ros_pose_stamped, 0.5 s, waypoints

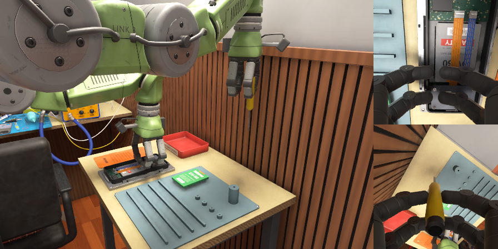R 624 -86 1061, -1 0 -100, -89 -46 0, 11, tips 18 -14 130, 18 13 130, -18 6 129, -18 -6 129. L 481 122 851, -7 1 -100, 14 99 0, 6, tips 19 11 130, 18 -11 130, -18 -11 131, -18 11 131. Base. Camera 116 -478 1218, 61 72 -34, 76 -65 0
right_pose: {position: {x: 0.6242, y: -0.0856, z: 1.0612}, orientation: {x: 0.854, y: -0.520, z: -0.003, w: 0.001}}
right_gripper: {position: 0.0110}
right_thumb: {thumb_x: 0.0184, thumb_y: -0.0141, thumb_z: 0.1304}
right_index: {index_x: 0.0184, index_y: 0.0130, index_z: 0.1300}
right_middle: {middle_x: -0.0184, middle_y: 0.0058, middle_z: 0.1294}
right_ring: {ring_x: -0.0184, ring_y: -0.0059, ring_z: 0.1295}
left_pose: {position: {x: 0.4814, y: 0.1220, z: 0.8507}, orientation: {x: -0.068, y: -0.997, z: -0.003, w: 0.034}}
left_gripper: {position: 0.0059}
left_thumb: {thumb_x: 0.0188, thumb_y: 0.0111, thumb_z: 0.1303}
left_index: {index_x: 0.0184, index_y: -0.0108, index_z: 0.1305}
left_middle: {middle_x: -0.0184, middle_y: -0.0111, middle_z: 0.1306}
left_ring: {ring_x: -0.0184, ring_y: 0.0111, ring_z: 0.1305}
base: {forward: 0.0000, left: 0.0000, turn_left: 0.000}

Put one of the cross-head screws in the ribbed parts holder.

right_pose: {position: {x: 0.6242, y: -0.0858, z: 1.0613}, orientation: {x: 0.854, y: -0.520, z: -0.003, w: 0.000}}
right_gripper: {position: 0.0000}
right_thumb: {thumb_x: 0.0184, thumb_y: -0.0059, thumb_z: 0.1261}
right_index: {index_x: 0.0184, index_y: -0.0009, index_z: 0.1222}
right_middle: {middle_x: -0.0184, middle_y: -0.0052, middle_z: 0.1227}
right_ring: {ring_x: -0.0184, ring_y: 0.0052, ring_z: 0.1227}
left_pose: {position: {x: 0.4815, y: 0.1212, z: 0.8404}, orientation: {x: -0.068, y: -0.997, z: -0.003, w: 0.034}}
left_gripper: {position: 0.0039}
left_thumb: {thumb_x: 0.0188, thumb_y: 0.0085, thumb_z: 0.1303}
left_index: {index_x: 0.0184, index_y: -0.0083, index_z: 0.1305}
left_middle: {middle_x: -0.0184, middle_y: -0.0083, middle_z: 0.1304}
left_ring: {ring_x: -0.0184, ring_y: 0.0086, ring_z: 0.1306}
base: {forward: 0.0001, left: 0.0000, turn_left: 0.000}
